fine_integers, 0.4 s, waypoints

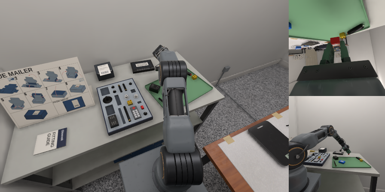R 583 -324 100, -24 -64 -73, 93 -36 1, 21. Base. Head -21 50. Camera 11 139 672, 60 -23 -77, -36 -93 0
58316,-32412,10032,21333,14627,-8374,2059,0,0,0,-3719,8777

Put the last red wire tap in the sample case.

54555,-22580,9969,24916,10201,-9745,33,14,1,-5,-3714,8774
